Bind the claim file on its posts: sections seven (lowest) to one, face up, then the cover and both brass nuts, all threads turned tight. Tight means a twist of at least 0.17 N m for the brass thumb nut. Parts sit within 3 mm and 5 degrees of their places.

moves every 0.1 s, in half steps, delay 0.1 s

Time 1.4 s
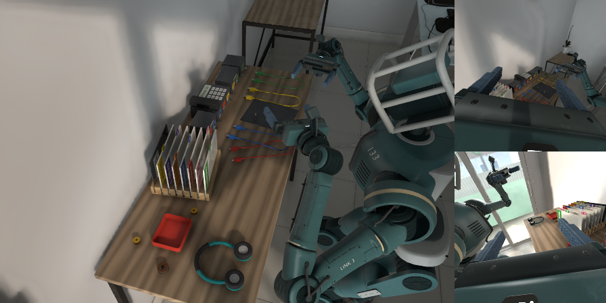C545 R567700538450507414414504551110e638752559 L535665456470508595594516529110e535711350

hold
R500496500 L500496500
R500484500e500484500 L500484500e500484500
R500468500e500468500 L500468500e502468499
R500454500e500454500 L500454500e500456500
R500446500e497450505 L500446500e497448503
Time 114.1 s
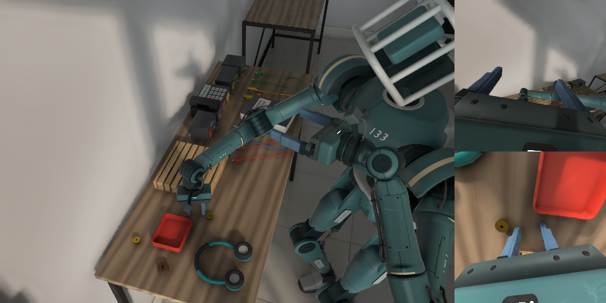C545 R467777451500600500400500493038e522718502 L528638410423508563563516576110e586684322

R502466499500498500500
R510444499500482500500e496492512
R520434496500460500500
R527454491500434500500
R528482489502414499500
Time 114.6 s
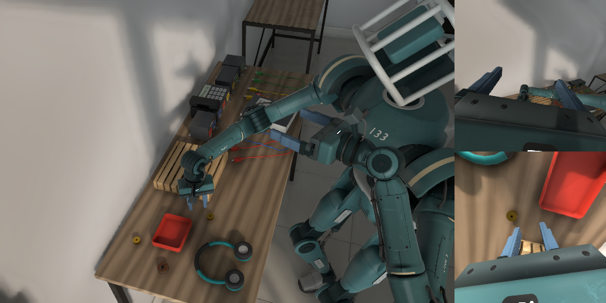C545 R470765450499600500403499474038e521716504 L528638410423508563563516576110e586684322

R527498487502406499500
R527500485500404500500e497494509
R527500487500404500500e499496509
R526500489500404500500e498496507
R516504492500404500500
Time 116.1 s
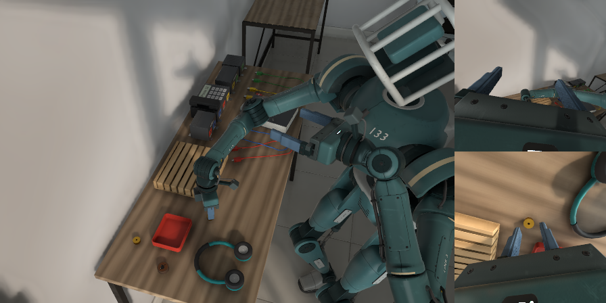C545 R479768445500600500522500403038e519712509 L528638410423508563563516576110e586684322

R501510502
R503522501
R503532501
R500536500
R500534500
R500528500
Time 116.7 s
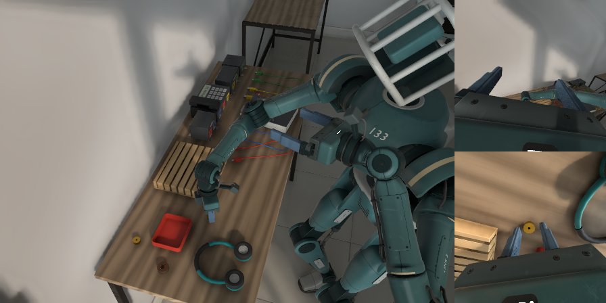C545 R480774445500600500522500403038e520714508 L528638410423508563563516576110e586684322

hold
R500504500
hold
hold
R500500500500500500462
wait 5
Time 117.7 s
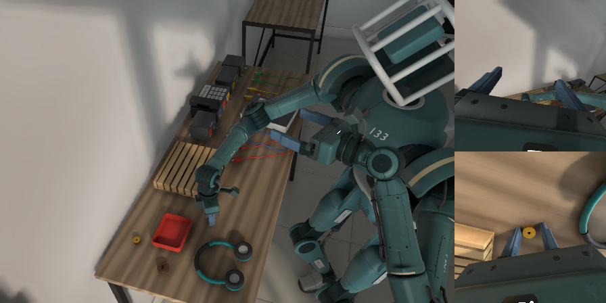C545 R480777445500600500522500403038e521715508 L528638410423508563563516576110e586684322

hold
hold
hold
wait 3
R500482500
R501460502
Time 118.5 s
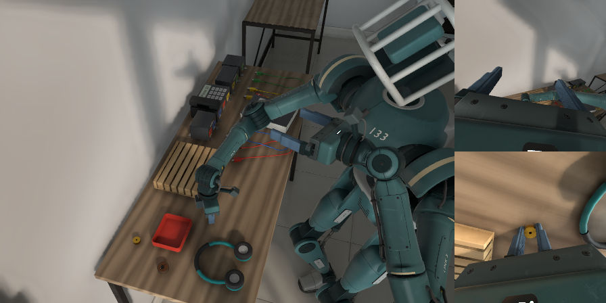C545 R480777445500600500522500403022e521715508 L528638410423508563563516576110e586684322

R507436515500504500500e495488523
R516430535502508499500
R529448564500514500500
R541478586500520500500
R548500600499522498500
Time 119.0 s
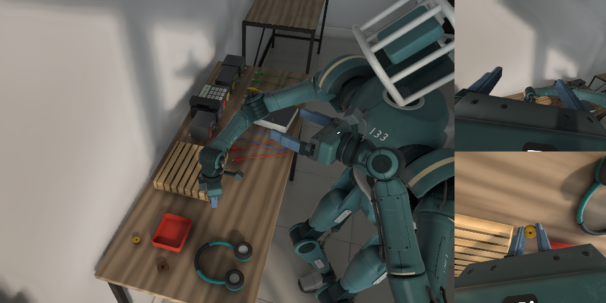C545 R484763454499600500515500401022e521712517 L528638410423508563563516576110e586684322

R546504603501522497500
R544504603501522497500
R544502601500522500500
R542500602500520500500
R543498604500520500500
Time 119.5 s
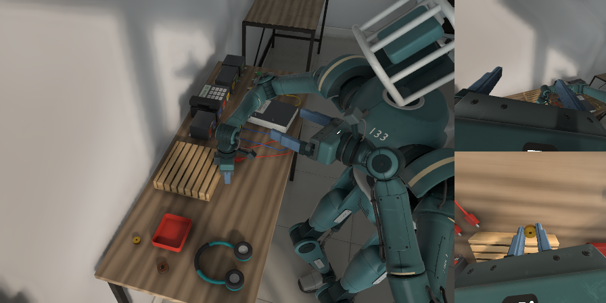C545 R496764481499600500495500400022e532710544 L528638410423508563563516576110e586684322

R541496605501522497500
R538494603501522497500
R536494604500520500500
R536492604500520500500
R536490604500522500500
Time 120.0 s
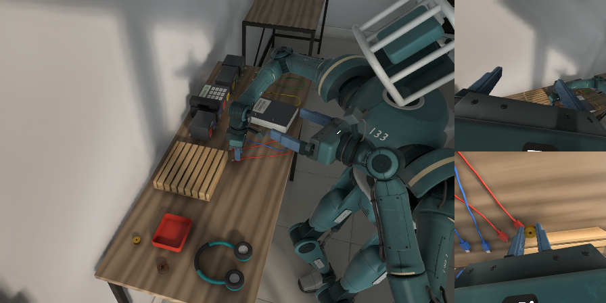C545 R506762508499600500477500403022e548696565 L528638410423508563563516576110e586684322

R534486605499522498500
R532486605499522498500
R530484606502520499500
R530484606502522499500
R530484606500522500500
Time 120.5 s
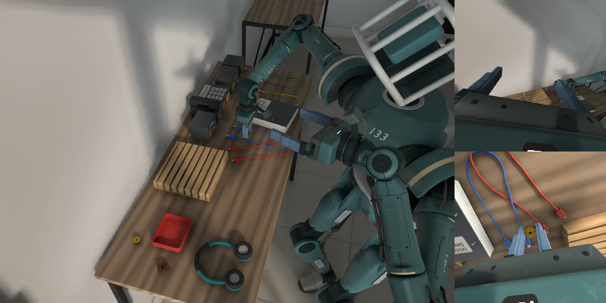C545 R514759535500600500459500409022e565670576 L528638410423508563563516576110e586684322

R530484606500522500500
R529484606500520500500
R527484603502516499500
R526486592502512499500
R520496567
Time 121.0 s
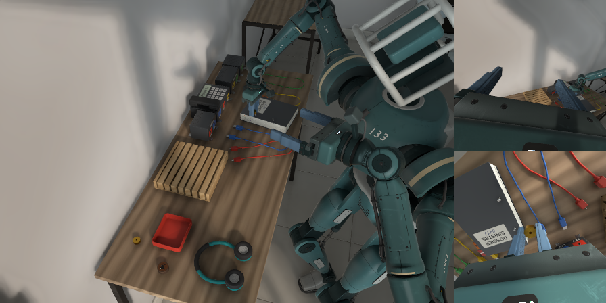C545 R522754562500600500443500418022e576650574 L528638410423508563563516576110e586684322

R511506541
R506510517
R502506508
hold
hold
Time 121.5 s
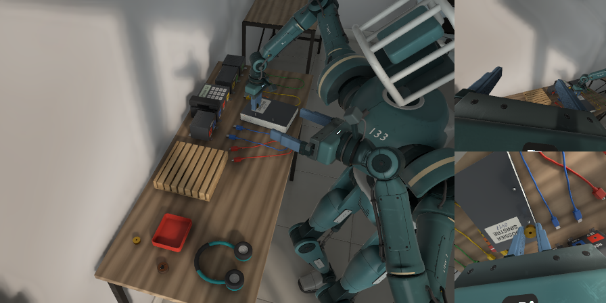C545 R524755570500600501442500418022e579648574 L528638410423508563563516576110e586684322

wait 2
R500500500
R500500500498502501500
hold
R500500500500500500500
R501504502
R501514504
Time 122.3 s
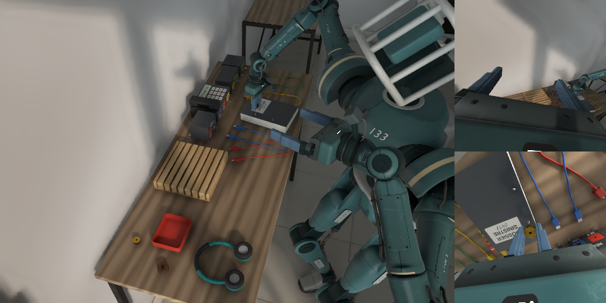C545 R524755570500600500442500419022e579648574 L528638410423508563563516576110e586684322

R502522506
R502528506
R501526504
R501524502
R500520500500494500500
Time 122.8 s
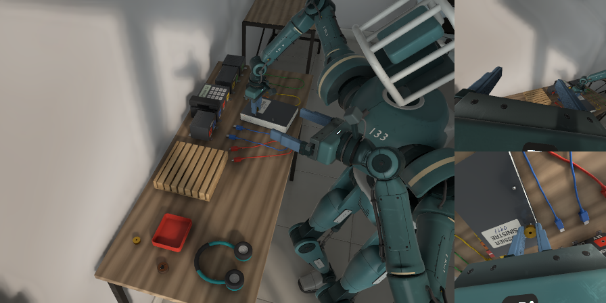C545 R525761571500600500442500419022e577651575 L528638410423508563563516576110e586684322

R498514501500484500500
R498508501500476500500
R500506500500472500500
R500506500500470500500
R500506500500470500500
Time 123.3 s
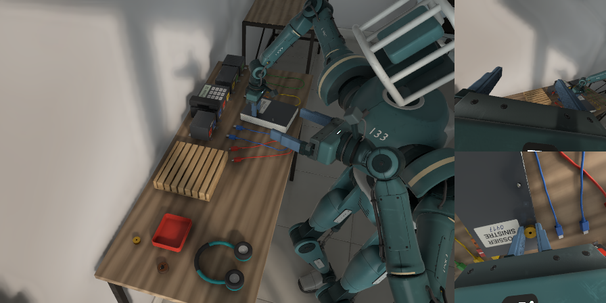C545 R525764571500600500457500410022e575654575 L528638410423508563563516576110e586684322

R500504500500476500500
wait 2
R500500500
hold
R500502500
R500504500
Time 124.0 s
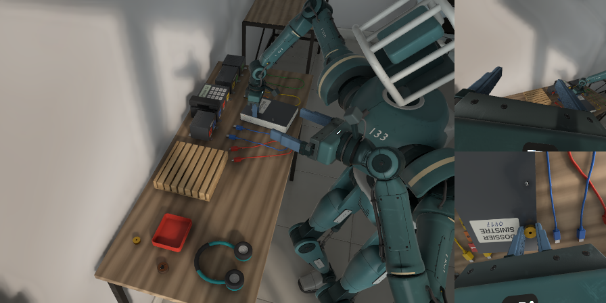C545 R525765571500600500470500405022e575654575 L528638410423508563563516576110e586684322

R500506500500522500500
R500504500500566500500
R500502500500602500500e500502500
R500502500500618500500
R500502500499620498500
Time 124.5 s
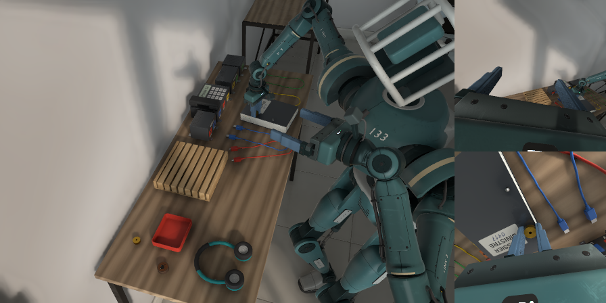C545 R525766571500600500427500431022e574655575 L529638410423508563563516576110e586684322

R500502500499620498500
R500502500499620498500
R500502500500620500500
R502502499499622498500
R503502501499622498500
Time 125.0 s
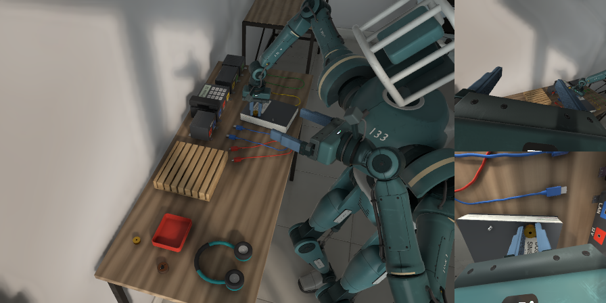C545 R524766571500600500405500531022e573654575 L528638410423508563563516576110e586685322

R503502501499620498500e498500501
R502502499499620498500
R502502499497620499500
R502502499497620499500
R502502499499620498500
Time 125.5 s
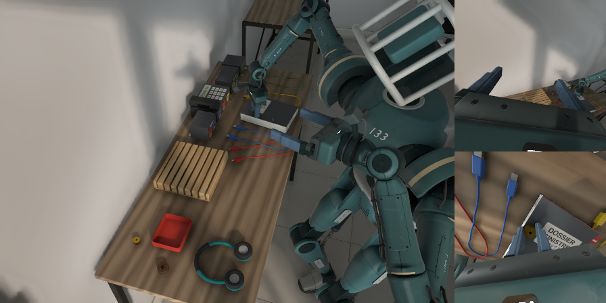C545 R524766571499600500481500598022e572653574 L528638410423508563563516576110e586684322

R504502499499620498500
R504502499497622499500
R504502499497622499500
R504502499497620499500
R504502499497620499500e495500497
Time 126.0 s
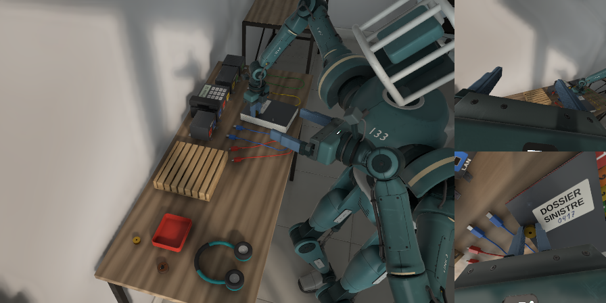C545 R524766571499600500578500563022e570651573 L528638410423508563563516576110e586684322

R501502497497620499500
R501502497497620499500
R501502497497620499500
R501502497497622499500
R501502497499620498500
